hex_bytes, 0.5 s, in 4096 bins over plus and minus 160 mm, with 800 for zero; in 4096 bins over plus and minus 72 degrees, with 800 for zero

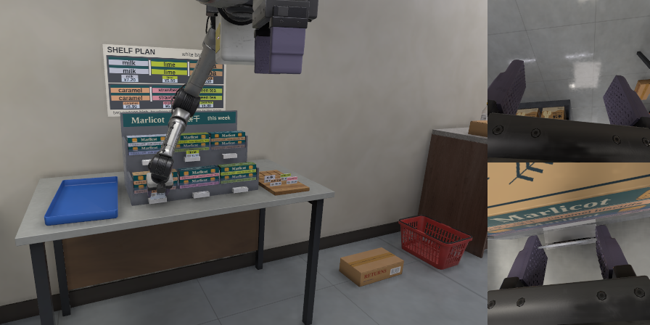R -338 467 1289, -26 77 58, 91 0 41, 59. L 42 -15 464, 0 100 0, -13 0 99, 94. Base. Camera 529, 1 25 97, 100 -3 0

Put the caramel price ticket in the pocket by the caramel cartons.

7B57FF85A800800800309800800800800800800000800800800
